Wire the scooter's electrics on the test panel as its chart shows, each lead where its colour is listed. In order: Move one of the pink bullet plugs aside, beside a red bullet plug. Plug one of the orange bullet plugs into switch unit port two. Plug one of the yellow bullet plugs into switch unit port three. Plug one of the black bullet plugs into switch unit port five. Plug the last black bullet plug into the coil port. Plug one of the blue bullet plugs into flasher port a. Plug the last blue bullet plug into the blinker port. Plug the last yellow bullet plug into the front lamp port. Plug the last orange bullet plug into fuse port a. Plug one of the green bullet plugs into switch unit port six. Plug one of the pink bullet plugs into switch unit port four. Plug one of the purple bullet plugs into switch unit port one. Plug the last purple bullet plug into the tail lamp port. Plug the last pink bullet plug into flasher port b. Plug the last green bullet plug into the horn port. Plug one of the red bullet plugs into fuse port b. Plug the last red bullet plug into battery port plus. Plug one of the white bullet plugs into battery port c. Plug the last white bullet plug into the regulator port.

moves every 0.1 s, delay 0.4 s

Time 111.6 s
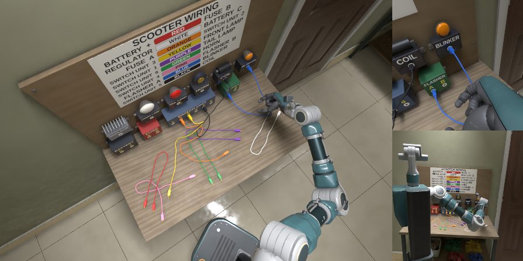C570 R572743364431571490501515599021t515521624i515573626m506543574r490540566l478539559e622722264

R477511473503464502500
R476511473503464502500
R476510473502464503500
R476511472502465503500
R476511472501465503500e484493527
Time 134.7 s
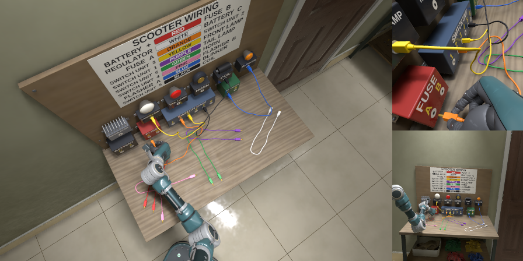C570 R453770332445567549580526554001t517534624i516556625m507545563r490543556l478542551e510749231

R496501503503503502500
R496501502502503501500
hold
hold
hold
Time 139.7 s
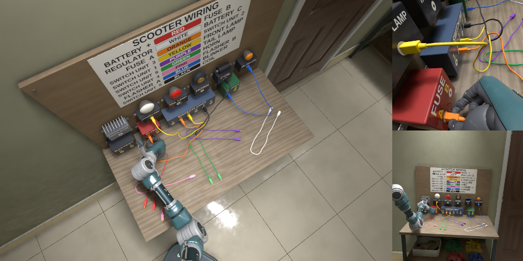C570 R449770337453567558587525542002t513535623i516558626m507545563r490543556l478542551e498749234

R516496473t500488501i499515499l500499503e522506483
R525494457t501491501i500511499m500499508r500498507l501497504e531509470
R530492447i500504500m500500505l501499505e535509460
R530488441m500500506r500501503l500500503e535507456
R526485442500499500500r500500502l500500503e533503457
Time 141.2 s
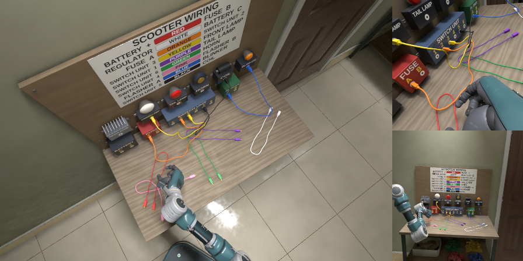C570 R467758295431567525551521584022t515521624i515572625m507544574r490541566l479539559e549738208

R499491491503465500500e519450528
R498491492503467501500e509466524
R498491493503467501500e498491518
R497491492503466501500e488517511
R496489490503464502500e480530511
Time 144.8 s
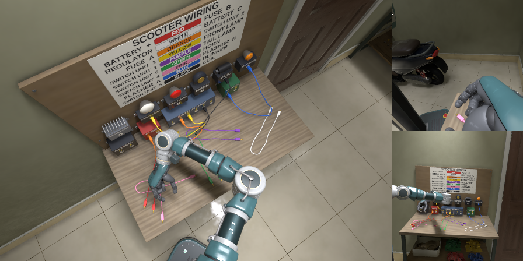C570 R482737276540570440417500445022t515521624i515572625m507544574r490541566l479539559e550693279

B473451500
B473453500
B475455500
B477459500
B480464500
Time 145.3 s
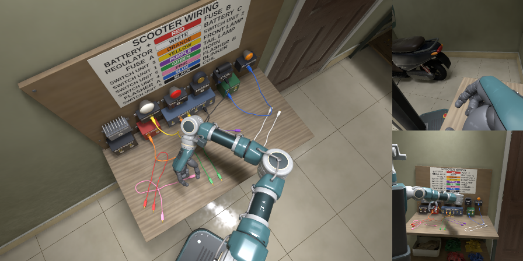C570 R506737291540569440417500445022t515521624i515572625m507544574r490541566l479539559e574693294

B483470500
B487476500
B491482500
B495490500
hold
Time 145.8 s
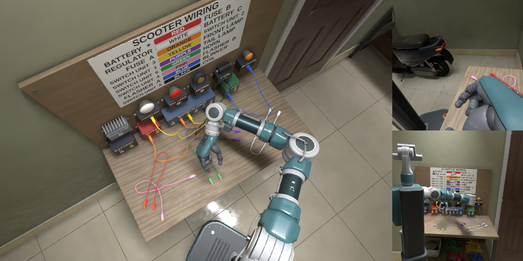C570 R524737302540570440417500445022t515521624i515572625m507544574r490541566l479539559e593693306

hold
R499509498 B500500500
R501520499
R502536500
R501547500
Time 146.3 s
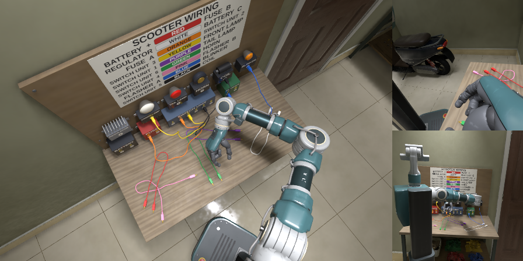C570 R530737305540570440417500445022t515521624i515572625m507544574r490541566l479539559e598693309

R499553498
R499552498
R500543498
R500531498
R500516499
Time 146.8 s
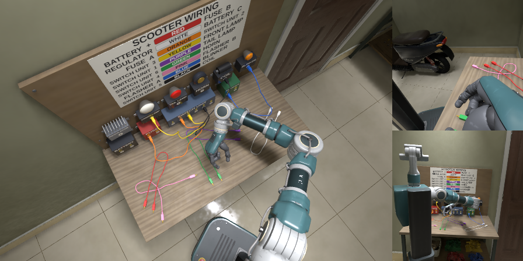C570 R530755306540569440417500445022t515521624i515572625m507544574r490541566l479539559e595705306

hold
hold
hold
R499512488500499500500t500505500i500496500
R497524479500498500500
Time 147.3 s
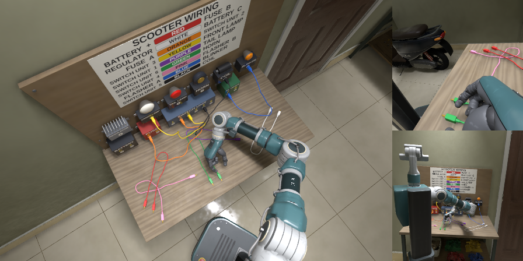C570 R530769305540569440417500444022t515521624i515572625m507544574r490541566l479539559e591714303

R497527480i500496500
R498519489501499501500t500504500i500496500
R499513495i500496500
R500509497t500503500i500496500
Rt500503500i500496500
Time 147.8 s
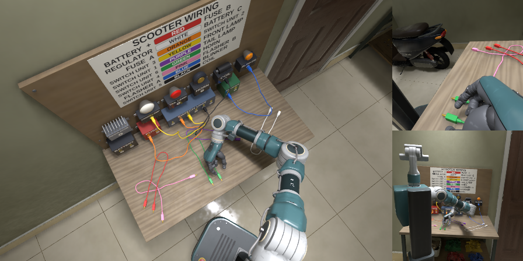C570 R529777300541569441418500443016t515526624i515569625m507544574r490541566l479539559e590718301

R500501499t499503500i500496500
Rt499504500i500496500
Ri500495500
Rt498505500i500495500
Rt498504500i500495500
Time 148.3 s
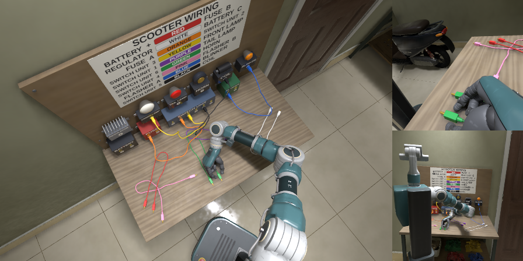C570 R529781299541570441418500442009t516529624i515563625m507544574r490541566l479539559e589720300

Rt499505500i501494500
Rt499506500
Rt499510497i502490496m500500499
Rt500519492i503481491m500500497r500500497l500501498
R501497498t501527487i505473486l501500497
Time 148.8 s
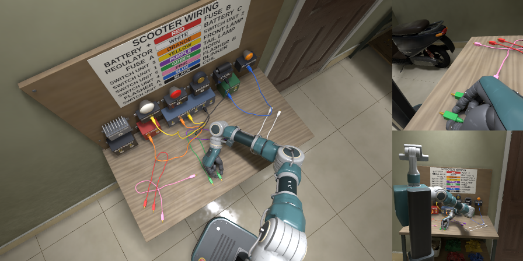C570 R529780299541570441418500442003t517533625i516558626m507544574r490541566l479539559e589720300

R500493498t501527488i505475488m500500497r500500497l501500497
R500486498t501523491i504478490m500500497r500500497l501500498
R501483498t501515495i503485494m500500497l500500498
R501487499t501512497i502488496m500500497r500500497l500500498
R501494499t501512496m500500497l500500498
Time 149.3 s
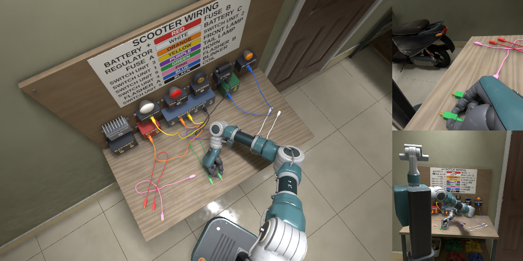C570 R529780299541570442418500442000t516535624i516556625m507544571r490541563l479539557e589719300

R500498499m500500497r500501497l500501498
Rm500500497l500501498
hold
Rt502512496m500501498r500501498l500501499
R501497499500502500500
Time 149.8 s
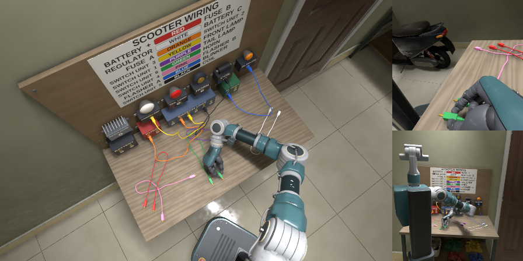C570 R529775299541570441418500442000t516535624i517557626m507544566r490541559l479539553e591717301

R501490499500507499500e511488502
R502483500501514499500m500500499r499501499l500501499
R505481504501523498500
R507483508501529498500t503514495i502485494
R509488513500532498500t503517494i502483493
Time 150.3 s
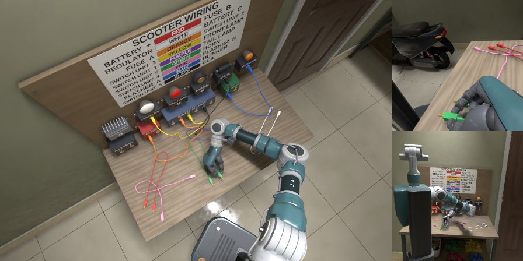C570 R529772299538570439415500448001t516535624i517557626m507545563r490542556l478541552e593715301

R510491516500533498500t503514495i502485494
R512495517500534497500t502516494i503483493
R512496518500534497500t503519493i504481492
R513497518500533497500t502522491i504478490
R512497519499533497500t503523491i503477489e525517458
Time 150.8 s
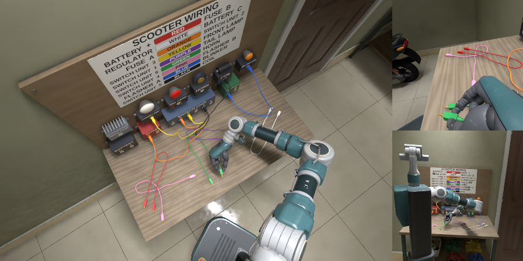C570 R531766304509570429400504491001t517535624i516557626m507545563r490543556l478542551e610702297

R512498518499533498500t503520493i498479490e519528453
R511499517499533498500t506518493i502480491e514530452
R511500517499533498500t505520492e509526456
R510500517498533498500t505517494i502482493e504526457
R509500517498533498500t502515495i502485494e502521462
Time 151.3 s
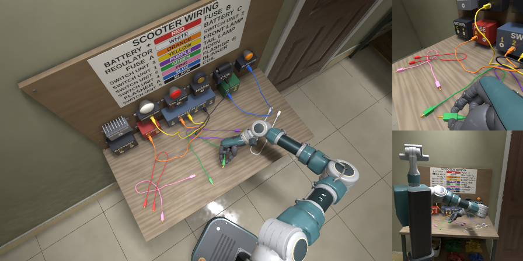C570 R536765314471570435413509549000t515536624i517556626m507545563r490543556l478542551e625707277

R508500517498533498500t501513496i502486495e499519466
R508501517497533498500t501515495i503485494e499515471
R507501517497534499500t501513496i503486495e497513475
R506500517497534499500t501516494i503483493e494515478
R505500517497533500500t501519493i503480491e484526478
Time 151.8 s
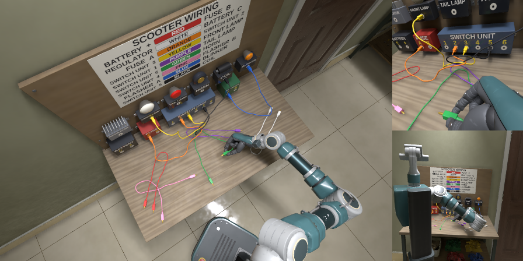C570 R540765325439570462459514590001t518535624i516557626m507545563r490543556l478542551e628719256

R504501517497533500500t501522492i503478490
R502502518497534500500t502524490i505476489
R501501518497534500500t502526489i505474487e458540487
R499501518497534500500e452539493
R498502518497534500500
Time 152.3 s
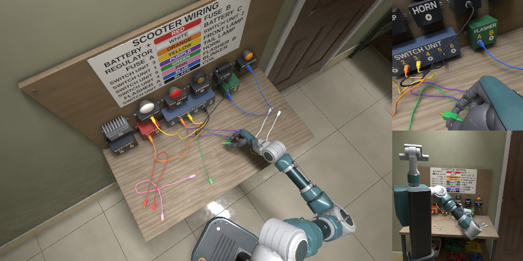C570 R543765334428569494510518598000t518535624i517556625m507545563r490543556l478542551e622730244

R496503518497534501500e443533504
R495503518497533501500e452522513
R492503520497531501500e460514523
R487503529498525501500e460510533
R481505539499518501500e458507541
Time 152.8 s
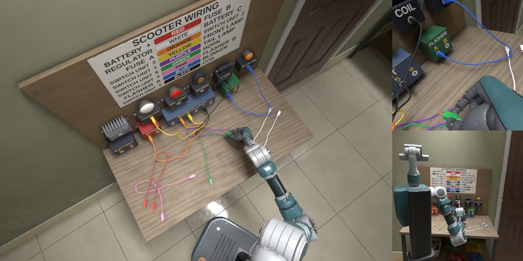C570 R542766346437569536566524571000t518536624i516556625m507545563r490543556l478542551e597749240

R474506549t501522491i505477489e460501547
R471506550t501525490i505474488e466495547
R476504540t500526489i505473487e475492538
R484502525e484493525
R493500510
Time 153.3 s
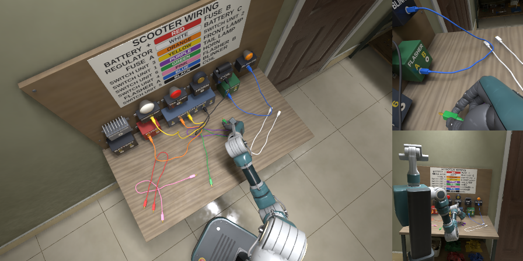C570 R535768363450569553585526546000t518536624i516556625m507545563r490543556l478542551e576754256

R498499502500500500500i505474487
Rt500518493i503481492
Rt500512496i502487495
hold
Ri500486495
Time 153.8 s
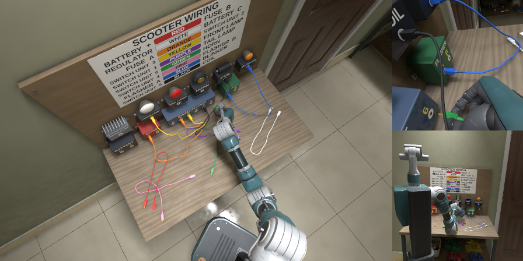C570 R528769376451569553585526546000t517536624i516557626m507545563r490543556l478542551e568752267

hold
hold
R498500502
R496500506501498500500
R496500507
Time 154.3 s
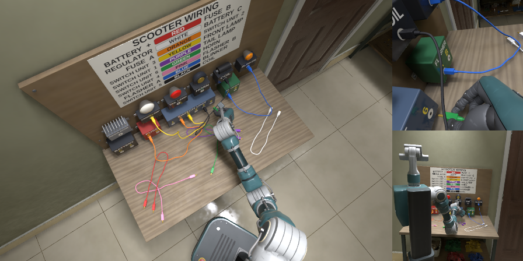C570 R528769376451569553585526546001t516535624i516557626m507545563r490543556l478542551e568752267

R497500505
R499499501500499500500
R500499499
hold
hold
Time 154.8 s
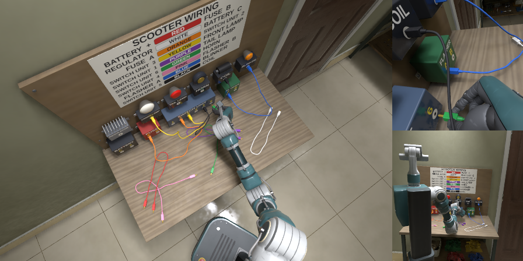C570 R526770378450569552584526547001t516535624i516557626m507545563r490543556l478542551e567751269

R500499499500503500500
R499498499500505500500
R499498499500505500500
hold
hold
hold
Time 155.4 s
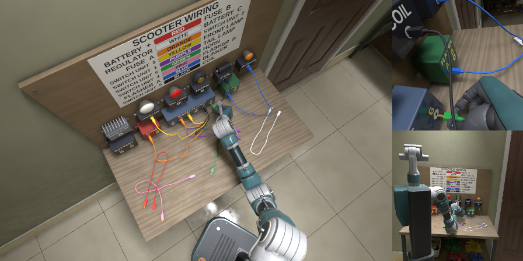C570 R526770379451569553586526545001t516535624i516557626m507545563r490543556l478542551e566751269

R500499499
R499499500
R498499502
R497499504
R498499503
hold
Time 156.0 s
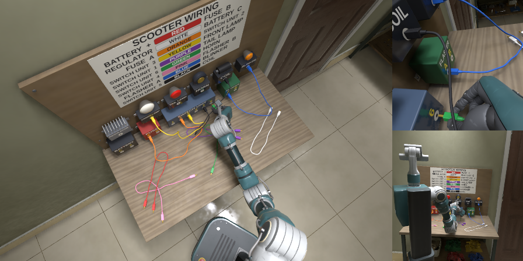C570 R526770379452569554586526543001t516535624i516557626m507545563r490543556l478542551e565751270

Rt501515495i502483493
Rt501512496i502486495
hold
hold
R497499501500501500500
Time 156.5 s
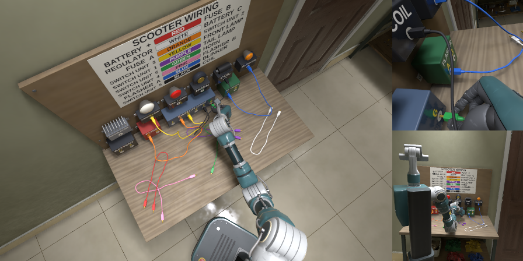C570 R525770380452569554587526543000t515535624i516557626m507545563r490543556l478542551e564750271

R495500503500503500500
R493500504499505500500t502514495i503485494
R493500504499505500500t502516495i503482493
Rt503519493i504479491
R496499502500501500500t504521492i504477490
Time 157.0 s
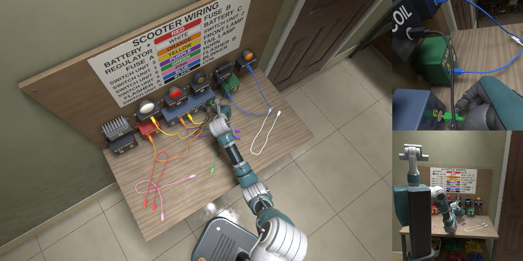C570 R525770381453569555587526541000t514536624i516557626m507545563r490543556l478542551e562750271

Rt504523491i505474489
Rt505526489i506472486
hold
hold
hold
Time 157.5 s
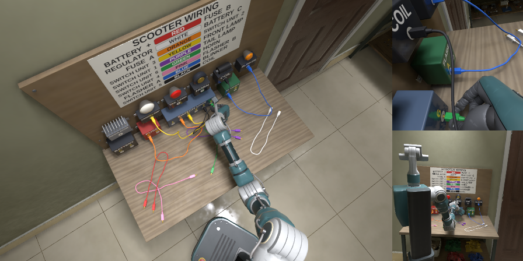C570 R524770381457570556589526537000t513537624i516557626m507545563r490543556l478542551e559750273

R496500502500501500500
R495500503500502500500
R494500503500503500500
R493500504500503500500
hold
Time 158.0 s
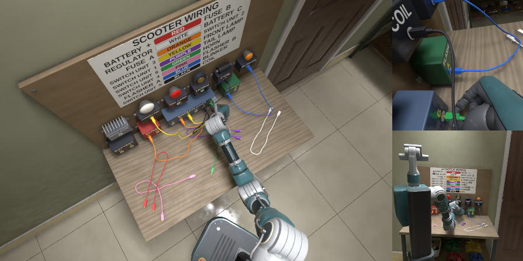C570 R524770382457570557590526536000t513537624i516557626m507545563r490543556l478542551e559749273

hold
hold
R494500503t507527488i507469484
R493501504t507528488i507468484
R492501505t507528487
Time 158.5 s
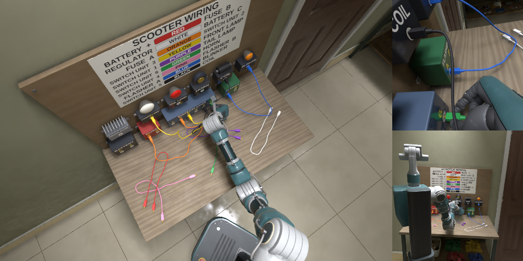C570 R524770382460571558591526532000t511538623i516558626m507545563r490543556l478542551e556749274

R491500505
R493500503
hold
hold
hold
hold
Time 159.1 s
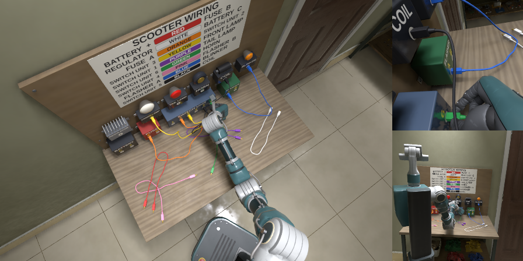C570 R523770383460571558591525532000t511539623i516559626m507545563r490543556l478542551e555749275

hold
hold
hold
hold
hold
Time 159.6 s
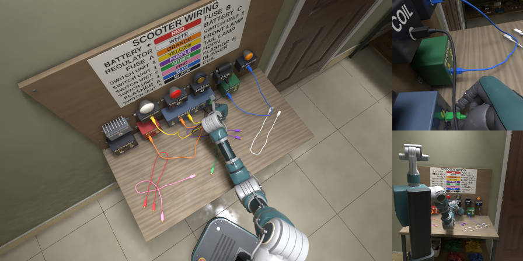C570 R523770383460571558591525532000t511539623i516559626m507545563r490543556l478542551e555749275

hold
Rt507527488
R497500501500500500500t507522490i506471486m500500501r500500501l500500501
R500500499t505505498i502489495m500499505r500500503l501499504
R500500499t504488501i500508499m500499509r500498508l501498507e504500501
R499499499t503483501i499514499m499499509r500498505l500498504e504499502
Rt503482502i499515500r500499503
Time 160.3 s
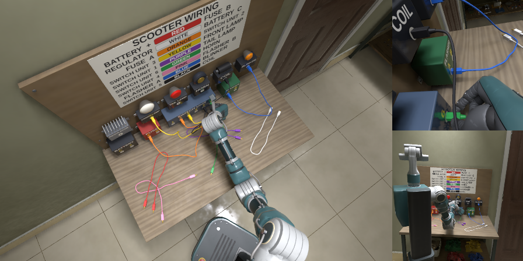C570 R523770383460571558591525532000t511539623i516559626m507545563r490543556l478542551e555749275

R502498496t501486501i499509500r500500502l500500502
R507493488501497499500t502490500i500502500m500500502
R512487478501493499500m500500501r500500502
R513485465501482499500r500500502l501500501
R511487455502471498500t500501500i500499500e558506469
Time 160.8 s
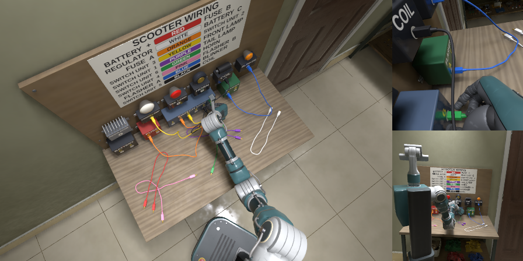C570 R522770383460571558591525532020t514523624i515573625m506544573r490541562l478540556e556749274

R506492449503464497500t499505500r500499501e568500466
R501494448503463498500t499506500l500499501e567493468
R494497448503463499500e562487473
R489498450503464499500e558480480
R483500451503463499500e553475489
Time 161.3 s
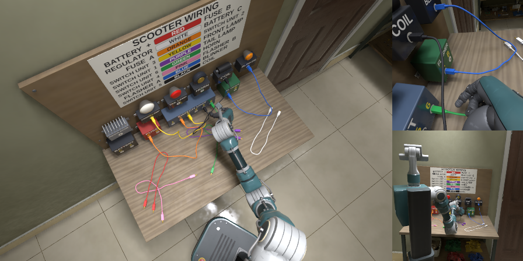C570 R527764367447571546579522557027t516516624i515573625m506543574r490541566l479540559e578752261

R478500453503463500500e547471499
R474500454503463500500e542469510
R472499456503463501500e536466521
R469500457503463501500e528465531
R467500458503464502500e519464540
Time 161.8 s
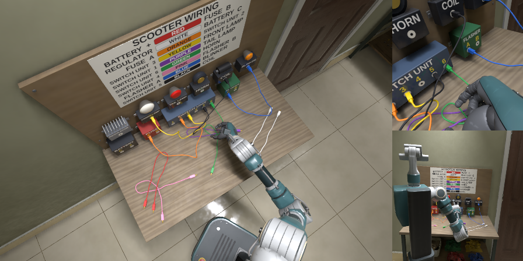C570 R522764341431572509529517594022t515521624i515573625m506543574r490540566l478539560e606742253

R465500459503463502500e509464548
R464500459502463502500e499465554
R463500459502463502500e487470556
R463500459502464503500
R463499460502464503500
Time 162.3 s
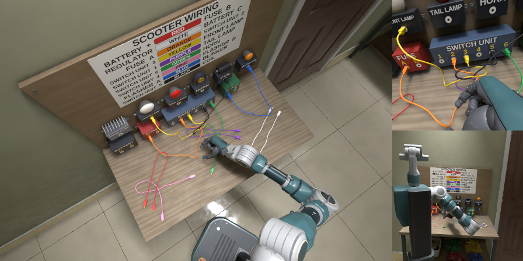C570 R508763317437571469468512594022t515521624i515573625m506543574r490540566l478539560e618726268

R463499460501464503500
R464499459501464503500e451520522
R464499458501464504500e445529513
R464498456501464504500e439531508
R465499455500465503500
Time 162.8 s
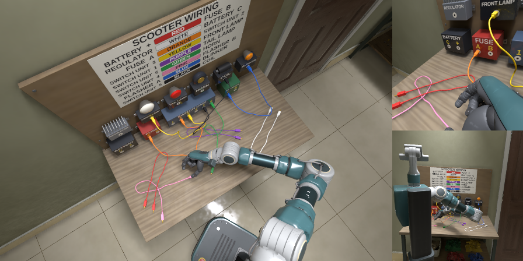C570 R491764295464571439417507556022t515521624i515573625m506543574r490540566l478539560e605718292

R467500452500469503500
R471503452500475502500
R480512464500486501500
R489519480
R497515492
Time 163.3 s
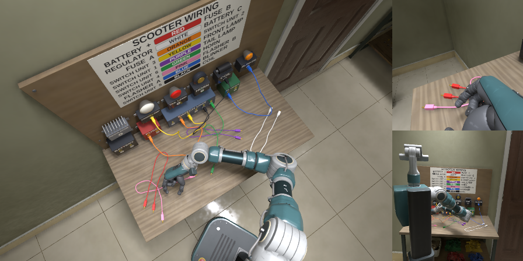C570 R473764270506570428400501492022t515521624i515573625m506543574r490540566l478539560e575732295

hold
hold
R500500500
R499502498t500501500i500498500
R495513490501499501500t500504500i500496500
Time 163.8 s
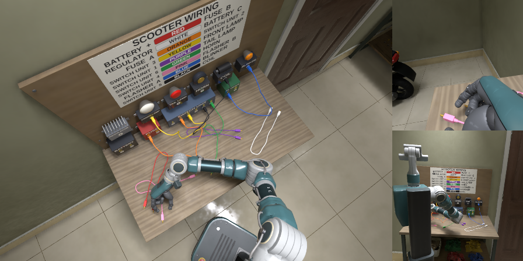C570 R468769260515569430402500480022t515521624i515573625m506543574r490540566l478539560e565737292

R491523481501498501500i500496500
R492525482t500504500i500496500
R495519490501499500500t500504500i500496500
R499513496i500496500
R500508498t500504500i500496500
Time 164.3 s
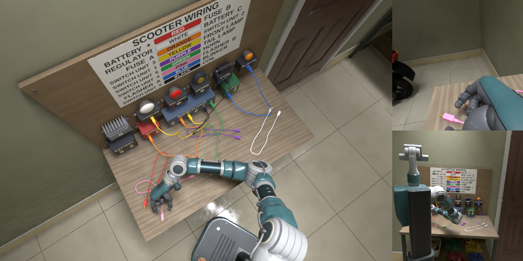C570 R465776255516570430402500478017t516524624i515570625m506543574r490540566l478539560e563739289

Rt500504500i500496500
R501504498t499504500i500495500
Rt499504500i500495500
Rt499504500i500495500
Rt500504500i500495500
